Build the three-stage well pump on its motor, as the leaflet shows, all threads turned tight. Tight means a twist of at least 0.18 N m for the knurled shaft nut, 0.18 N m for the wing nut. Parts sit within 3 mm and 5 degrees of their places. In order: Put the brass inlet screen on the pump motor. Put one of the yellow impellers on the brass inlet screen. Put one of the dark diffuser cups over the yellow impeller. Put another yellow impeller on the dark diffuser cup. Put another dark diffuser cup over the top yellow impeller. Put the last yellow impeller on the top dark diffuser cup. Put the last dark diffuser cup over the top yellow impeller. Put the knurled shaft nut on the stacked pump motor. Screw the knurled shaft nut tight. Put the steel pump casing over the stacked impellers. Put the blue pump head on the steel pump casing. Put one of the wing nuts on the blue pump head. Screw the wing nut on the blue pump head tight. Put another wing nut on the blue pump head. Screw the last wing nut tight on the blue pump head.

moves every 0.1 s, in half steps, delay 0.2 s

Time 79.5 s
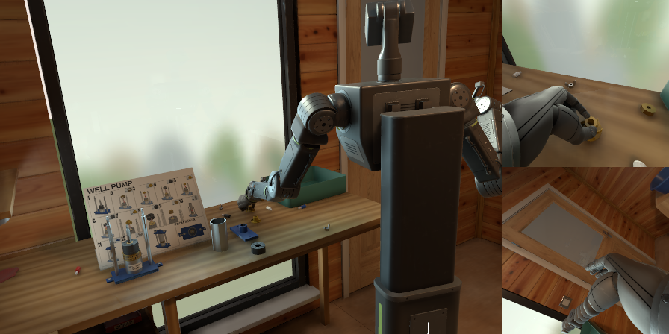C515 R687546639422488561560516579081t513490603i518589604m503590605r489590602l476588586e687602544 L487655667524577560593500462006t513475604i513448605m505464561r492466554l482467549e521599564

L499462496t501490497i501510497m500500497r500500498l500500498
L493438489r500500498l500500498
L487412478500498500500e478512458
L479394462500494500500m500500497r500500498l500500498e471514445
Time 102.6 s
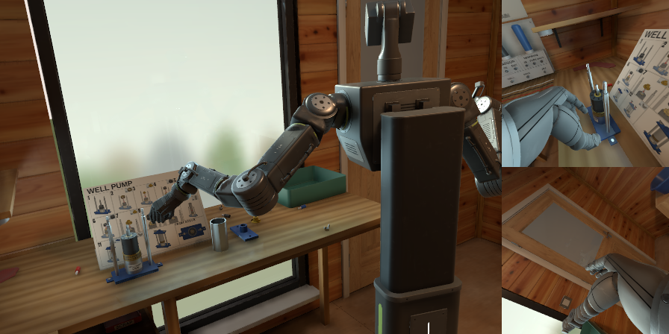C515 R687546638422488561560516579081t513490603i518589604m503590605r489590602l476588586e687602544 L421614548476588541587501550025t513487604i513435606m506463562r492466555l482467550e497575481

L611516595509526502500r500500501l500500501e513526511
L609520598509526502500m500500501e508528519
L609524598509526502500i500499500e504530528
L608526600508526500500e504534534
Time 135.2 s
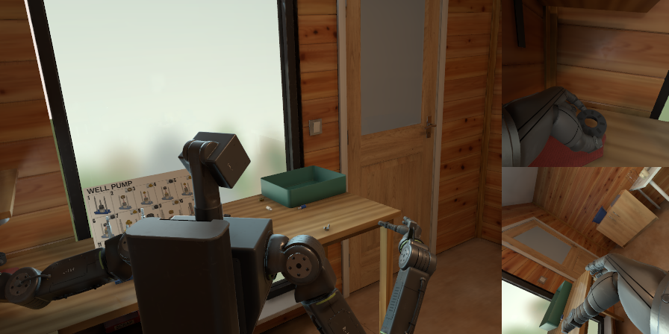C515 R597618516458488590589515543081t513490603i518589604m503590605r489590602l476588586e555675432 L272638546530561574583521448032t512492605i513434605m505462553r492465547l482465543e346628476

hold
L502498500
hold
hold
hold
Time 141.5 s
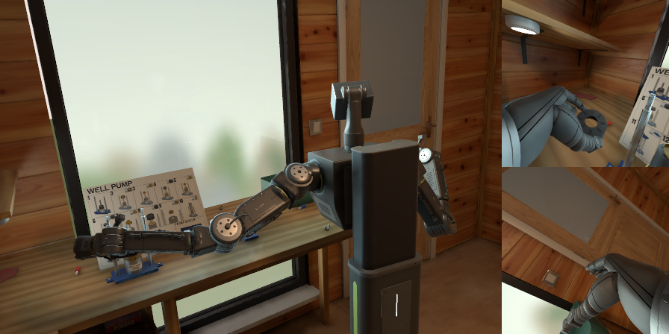C515 R653598683413488549547516587081t513490603i518589604m503590605r489590602l476588586e669656591 L371619516480561577597522508032t513492605i513434605m505462553r491464547l482465543e473609503

R502444500e500444500 L502442501e500442500
R502444500e500444500 L502442501e500444500
R502446500e500444498 L502444501e500444500
R502444501e500444500 L502442500e500444500
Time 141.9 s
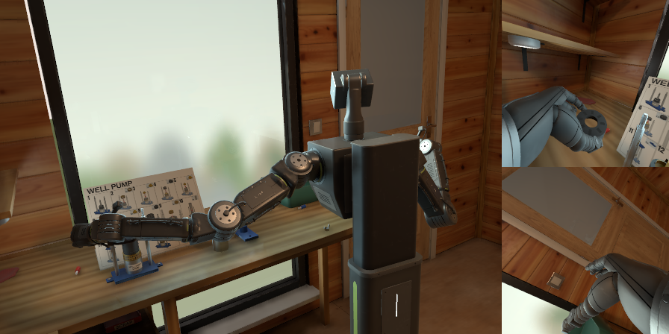C515 R653589683413488549547516587081t513490603i518589604m503590605r489590602l476588586e669646591 L371609516480561577597522508032t513492605i513434605m505462553r491464547l482465543e473600503

R502446501e500444500 L502442500e498444500
R502446501e500446500 L502444500e498444500
R502446501e500446500 L500442502e500444500
R502446500e500446500 L500444502e500446500
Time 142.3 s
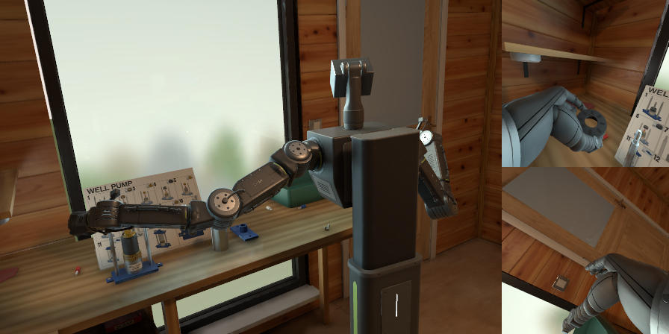C515 R653581683413488549547515587081t513490603i518589604m503590605r489590602l476588586e669639591 L371601515480561577597522508032t513492605i513434605m505462553r491464547l482465543e473593503

R502448500e500446500 L502446501e500448500
R502450500e498448499 L502448501e500448500
R502448501e498446500 L502446500e500448500
R502446501e500446500 L502444500e500446500
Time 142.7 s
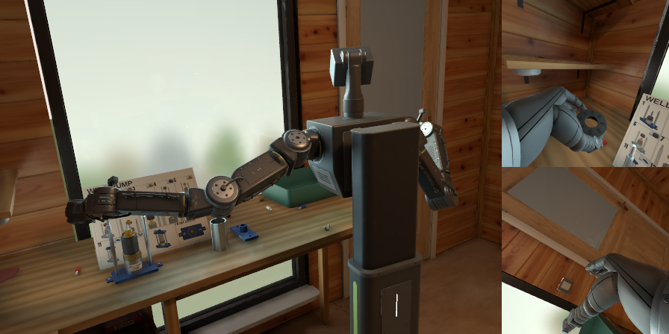C515 R653572683413488549547516587081t513490603i518589604m503590605r489590602l476588586e669630591 L371592516480561577597522508032t513492605i513434605m505462553r491464547l482465543e473584503

R502446501e500446500 L502442500e500446500
R502446501e500446500 L502444501e500446500
R502446500e500446500 L502442501e500446500
R502448500e500446498 L502444501e500446500
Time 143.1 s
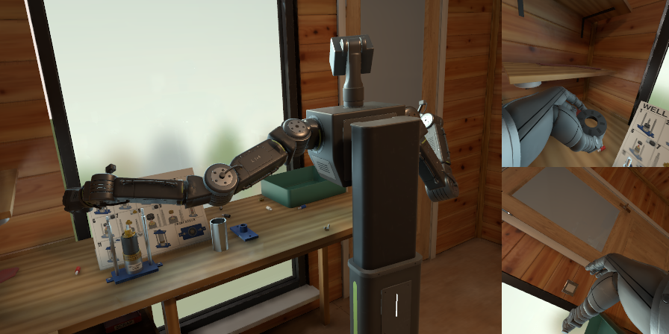C515 R653562683413488549547515587081t513490603i518589604m503590605r489590602l476588586e669620591 L371583516480561577597522508032t513492605i513434605m505462553r491464547l482465543e473573503

R502446500e500446500 L502444500e500446500
R502446501e500446500 L502444500e500446500
R502446501e500446500 L502444501e500446500
R502450501e498446499 L502446501e500446500
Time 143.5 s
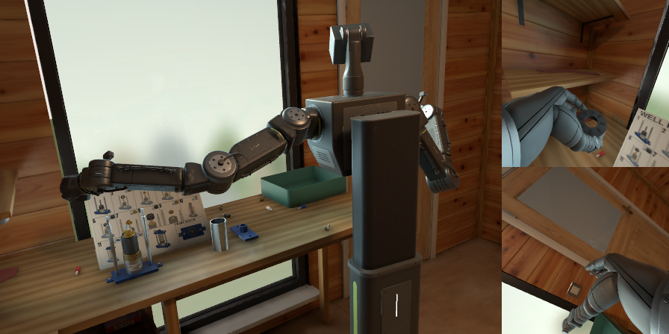C515 R653553683413488549547515587081t513490603i518589604m503590605r489590602l476588586e669611591 L371574516480561577597522508032t513492605i513434605m505462553r491464547l482465543e473564503

R502454501e495448495 L502452501e500448500
R502462501e492454494 L502460500e500454502
R502472500e495466495 L502470500e500466502
R502484500e497480497 L502480500e500480500
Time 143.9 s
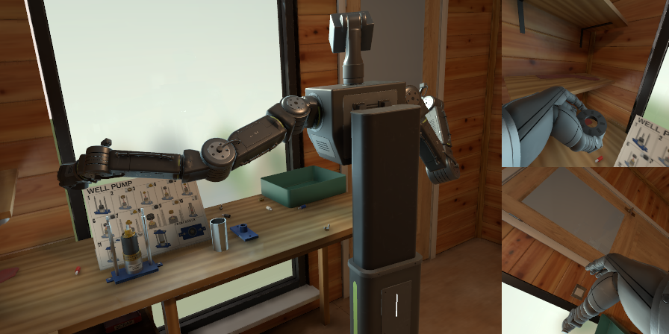C515 R653545683413488549547515587081t513490603i518589604m503590605r489590602l476588586e668602590 L371566516480561577597522508032t513492605i513434605m505462553r491464547l482465543e473556503

Re500490498
hold
hold
hold
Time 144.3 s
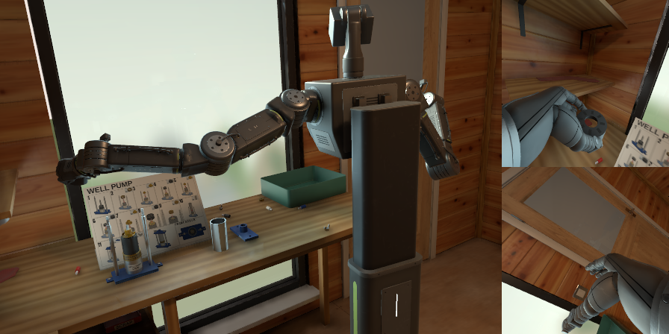C515 R653544683413488549547515587081t513490603i518589604m503590605r489590602l476588586e667600590 L371564515480561577597522508032t513492605i513434605m505462553r491464547l482465543e473553503

L515490505500494498500e523518482
L533488509499486494500e546542469
L558506513498474490500e578574457
L578532519499466486500e600586454
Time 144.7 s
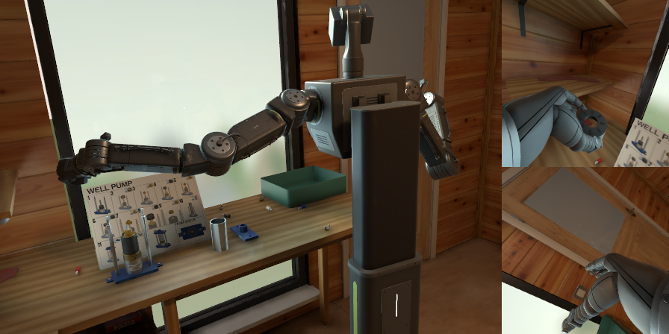C515 R653544683413488549547516587081t513490603i518589604m503590605r489590602l476588586e667600590 L372564516479561576597521509032t513492605i513434605m505462553r491464547l482465543e473554503

L590562526498460484500e611598466
L594580533500458484500e612592478
L592594540502456483500e605588494
L585604546502458483500
